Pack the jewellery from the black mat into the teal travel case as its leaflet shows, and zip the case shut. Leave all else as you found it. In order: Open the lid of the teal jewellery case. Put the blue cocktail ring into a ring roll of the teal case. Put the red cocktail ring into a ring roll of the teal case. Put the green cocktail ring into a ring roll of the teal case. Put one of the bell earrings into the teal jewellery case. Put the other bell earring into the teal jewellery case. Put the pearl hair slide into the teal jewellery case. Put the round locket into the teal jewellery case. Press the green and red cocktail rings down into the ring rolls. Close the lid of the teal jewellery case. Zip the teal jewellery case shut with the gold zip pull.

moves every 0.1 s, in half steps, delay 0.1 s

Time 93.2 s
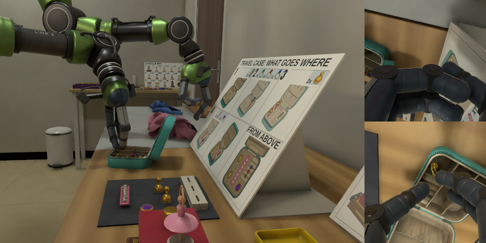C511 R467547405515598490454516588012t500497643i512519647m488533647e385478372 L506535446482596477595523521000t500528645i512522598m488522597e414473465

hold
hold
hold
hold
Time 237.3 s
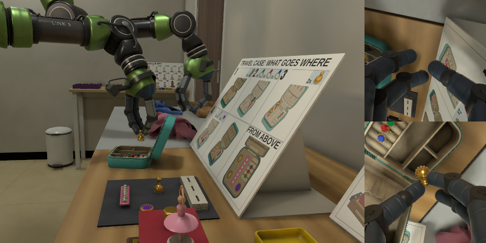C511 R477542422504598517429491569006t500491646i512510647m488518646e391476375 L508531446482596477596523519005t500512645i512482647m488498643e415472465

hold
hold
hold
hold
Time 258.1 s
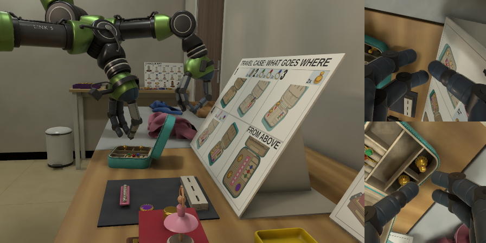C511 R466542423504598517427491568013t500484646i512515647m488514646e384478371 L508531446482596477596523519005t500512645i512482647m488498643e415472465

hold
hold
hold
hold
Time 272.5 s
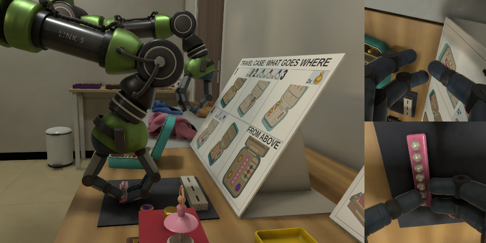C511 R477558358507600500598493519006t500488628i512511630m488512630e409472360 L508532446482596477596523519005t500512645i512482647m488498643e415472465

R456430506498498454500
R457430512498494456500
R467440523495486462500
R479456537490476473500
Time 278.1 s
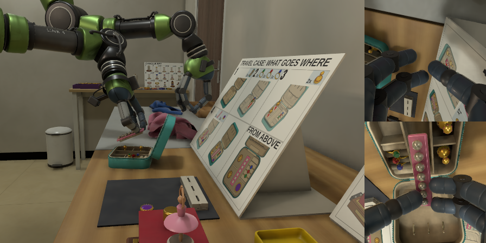C511 R475543414540592499503500600006t500489627i512512631m488512631e389476377 L508531446482596477596523519005t500512645i512482647m488498643e415472465

hold
hold
hold
hold
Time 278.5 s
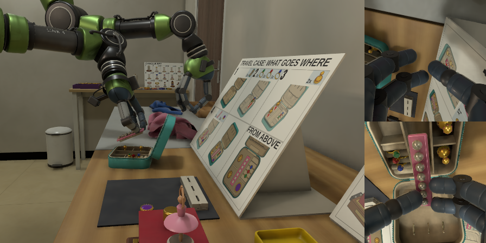C511 R475543414540592499503500600006t500489627i512512631m488512631e389476377 L508531446482596477596523519005t500512645i512482647m488498643e415472465

hold
hold
R498506498
R500516498500498500500
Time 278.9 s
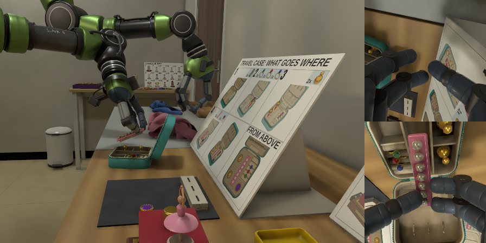C511 R475543414540592499503500600006t500489627i512512631m488512631e389476377 L508531446482596477596523519005t500512645i512482647m488498643e415472465

R500530498
R498540498
R498540498
R498536498
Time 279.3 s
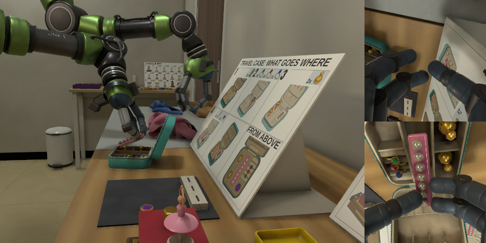C511 R476548414540592499502500600006t500489627i512512631m488512631e390476377 L508531446482596477596523519005t500512645i512482647m488498643e415472465

R498524498
R498514498
R498506500
hold
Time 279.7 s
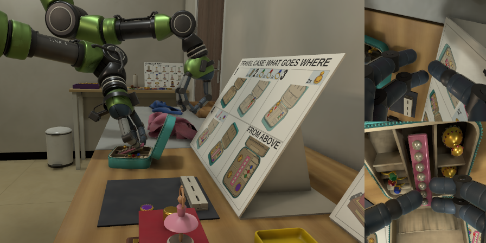C511 R476553414540592499502500600006t500489627i512512631m488512631e391476378 L508531446482596477596523519005t500512645i512482647m488498643e415472465

hold
hold
hold
hold
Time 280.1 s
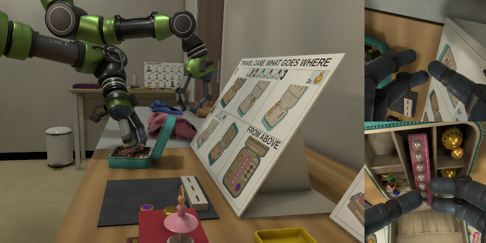C511 R476553414540592499502500600006t500489627i512512631m488512631e391476378 L508531446482596477596523519005t500512645i512482647m488498643e415472465

hold
hold
hold
hold
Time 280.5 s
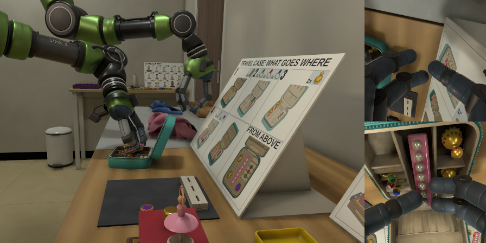C511 R476553414540592499502500600006t500489627i512512631m488512631e391476378 L508531446482596477596523519005t500512645i512482647m488498643e415472465

Rt500505497i500497499m500497499
Rt500501500i500499500m500499500
Rt500499500i500501500m500501500
Rt500497500i500503500m500503500
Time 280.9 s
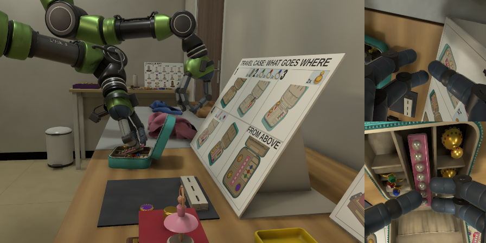C511 R476553414540592499502500600007t500488628i512512631m488512631e391476378 L508531446482596477596523519005t500512645i512482647m488498643e415472465

Rt500496499i500504500m500505500
Rt500492500i500508500m500508500
Rt500493501
Rt500494502
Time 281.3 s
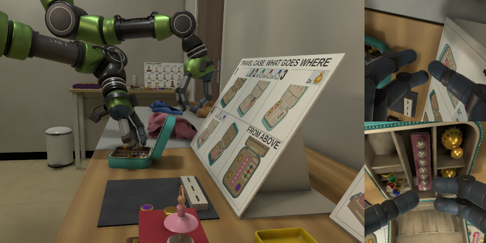C511 R476553414540592499502500600015t500484627i512516631m488517631e391476378 L508531446482596477596523519005t500512645i512482647m488498643e415472465

hold
hold
R498498498
R498494498
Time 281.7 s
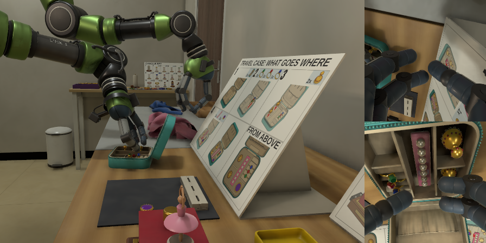C511 R476553414540592499502500600025t500479629i512521631m488521631e391476378 L508531446482596477596523519005t500512645i512482647m488498643e415472465

R498488498
R498478498
R498476498
R498482498
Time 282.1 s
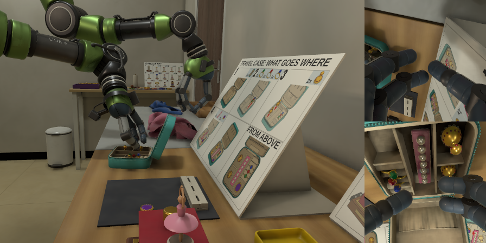C511 R476551414540592499502500600025t500478629i512521631m488521631e391476378 L508531446482596477596523519005t500512645i512482647m488498643e415472465

hold
hold
hold
hold
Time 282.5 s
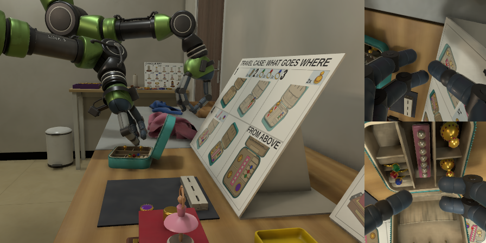C511 R476550414540592499502500600025t500478629i512521631m488521631e390476377 L508531446482596477596523519005t500512645i512482647m488498643e415472465

hold
hold
hold
hold
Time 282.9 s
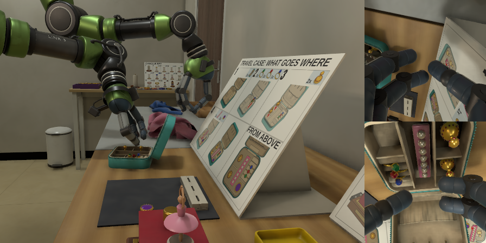C511 R476550414540592499502500600025t500478629i512521631m488521631e390476377 L508531446482596477596523519005t500512645i512482647m488498643e415472465

hold
R498488498t500497500i500502499m500502499
R499478496500498500500
R502466484498496502500m500502500
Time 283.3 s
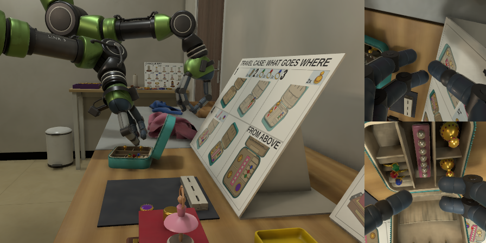C511 R476549414540592499502500600026t500478629i512521631m488521631e390476377 L508531446482596477596523519005t500512645i512482647m488498643e415472465

R503462465499492504500i500501500
R508468436497488508500
R510480412496484513500
R514492391494480517500
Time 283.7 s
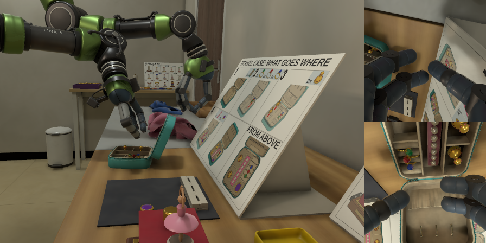C511 R476543409538593500498500600030t500476629i512523630m488523631e388477374 L508531447482596477596523519005t500512645i512482647m488498643e415472465

R514500381494476517500
R518502377494476519500
R518504377494474519500
R522504378495474521500
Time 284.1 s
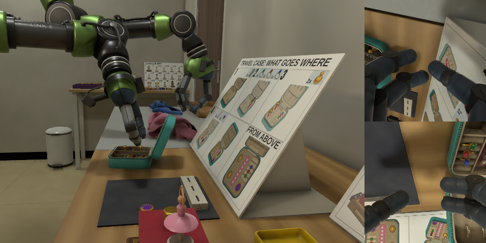C511 R479543387526597502483502598030t500476629i512523630m488523631e384479366 L508531446482596477596523519005t500512645i512482647m488498643e415472465

R524508380493470521500
R531508381493468523500
R533508385491468523500
R531510397493472521500
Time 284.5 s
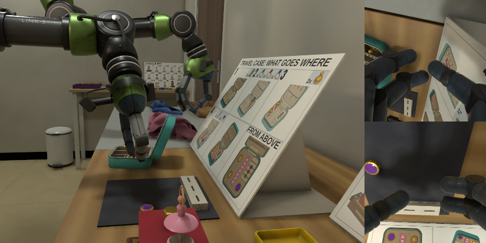C511 R483545366511599503465501594030t500476629i512523630m488523631e388478363 L508531446482596477596523519005t500512645i512482647m488498643e415472465

R523512416492476519500
R515512444496484513500
R508510469497490506500
R502506486
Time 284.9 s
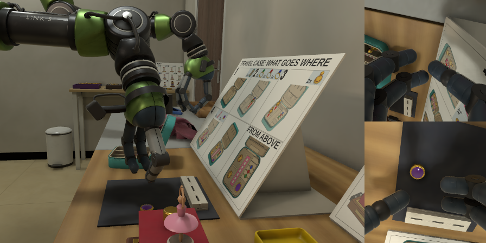C511 R487547353501600501453500588030t500476629i512523630m488523631e393477362 L508531446482596477596523519005t500512645i512482647m488498643e415472465

hold
hold
hold
hold
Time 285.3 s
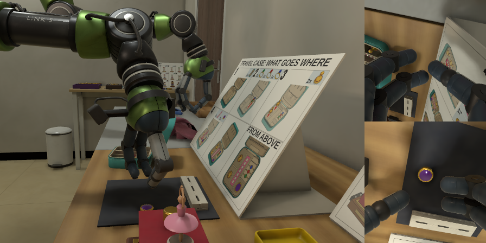C511 R488548352500600500452500587030t500476629i512523630m488523631e394477361 L508531446482596477596523519005t500512645i512482647m488498643e415472465

hold
hold
hold
hold
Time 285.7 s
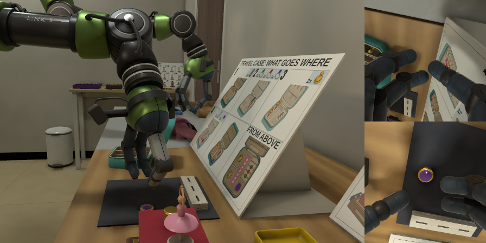C511 R488548352500600500452500588030t500476629i512523630m488523631e394477361 L508531446482596477596523519005t500512645i512482647m488498643e415472465

hold
hold
hold
hold
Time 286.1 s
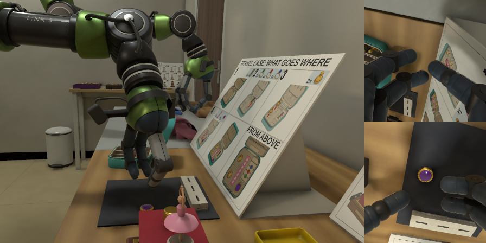C511 R488548352500600500452500588030t500476629i512523630m488523631e394477361 L508531446482596477596523519005t500512645i512482647m488498643e415472465

hold
hold
hold
hold
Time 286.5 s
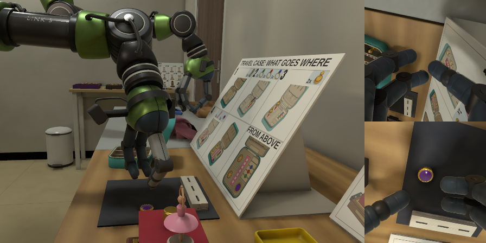C511 R488548352500600500452500588030t500476629i512523630m488523631e394477361 L508531446482596477596523519005t500512645i512482647m488498643e415472465

hold
hold
hold
hold
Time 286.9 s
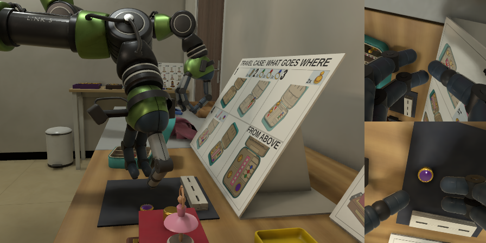C511 R488548352500600500452500588030t500476629i512523630m488523631e394477361 L508531446482596477596523519005t500512645i512482647m488498643e415472465

hold
hold
hold
hold
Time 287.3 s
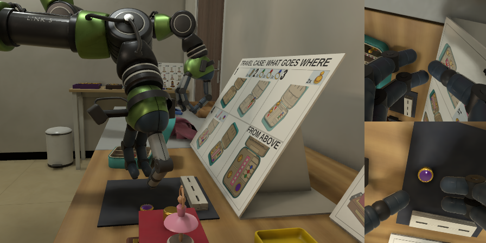C511 R488548352500600500452500588030t500476629i512523630m488523631e394477361 L508531446482596477596523519005t500512645i512482647m488498643e415472465

hold
hold
hold
hold
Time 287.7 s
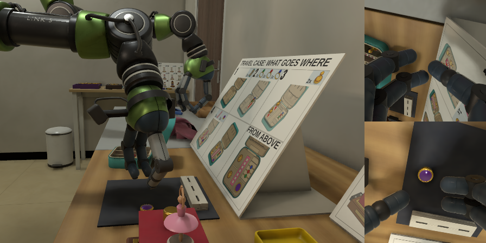C511 R488548352500600500452500588030t500476629i512523630m488523631e394477361 L508531446482596477596523519005t500512645i512482647m488498643e415472465

hold
hold
hold
hold
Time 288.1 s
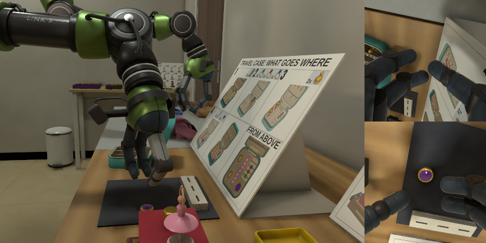C511 R488548352500600500452500588030t500476629i512523630m488523631e394477361 L508531446482596477596523519005t500512645i512482647m488498643e415472465

hold
hold
hold
hold
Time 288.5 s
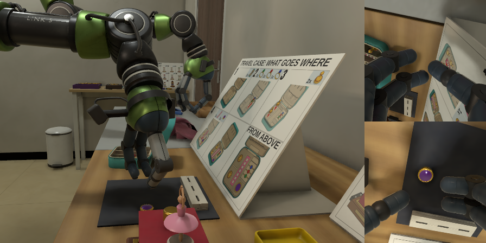C511 R488548352500600500452500588030t500476629i512523630m488523631e394477361 L508531446482596477596523519005t500512645i512482647m488498643e415472465

hold
hold
hold
R498510500
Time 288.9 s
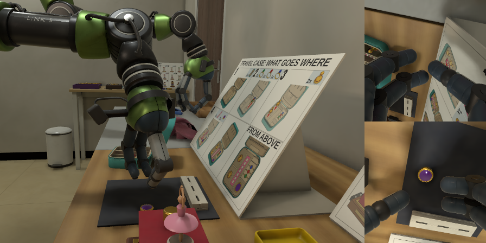C511 R488548352500600500452500588030t500476629i512523630m488523631e394477361 L508531446482596477596523519005t500512645i512482647m488498643e415472465

R498524500
R500542500
R500552500
R500552500
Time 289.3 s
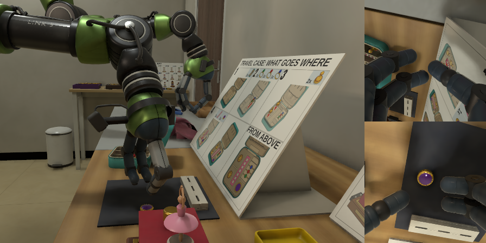C511 R488551352500600500452500588030t500476629i512523630m488523631e395477361 L508531446482596477596523519005t500512645i512482647m488498643e415472465

R498544500
R498530500
R496518501
hold
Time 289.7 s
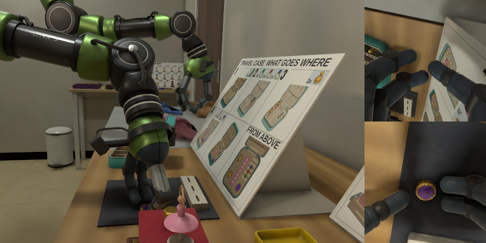C511 R488560352500600500452500588030t500476629i512523630m488523631e398476361 L508531446482596477596523519005t500512645i512482647m488498643e415472465

R498502498
hold
hold
hold
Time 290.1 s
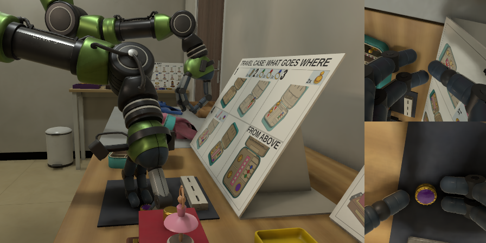C511 R488561352500600500452500588030t500476629i512523630m488523631e398476361 L508531446482596477596523519005t500512645i512482647m488498643e415472465

hold
hold
Rt500502500i500498500m500497500
Rt500505500i500495500m500495500
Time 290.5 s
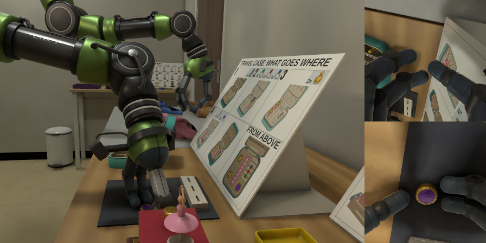C511 R488561351500600500452500588030t500476629i512523630m488523631e398476361 L508531446482596477596523519005t500512645i512482647m488498643e415472465

Rm500495500
Rt500505500i500495500m500495500
Rt500505500i500495500m500495500
Rt500505500i500495500m500495500
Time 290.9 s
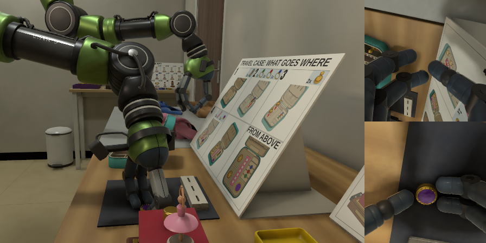C511 R488561351500600500452500588020t500481629i512518630m488518631e398476361 L508531446482596477596523519005t500512645i512482647m488498643e415472465

Rt500505500i500495500m500495500
Rt500499500i500495500m500499500
R498500500t500501499i500499499m500498499
R498502500t500504497i500498498m500496497
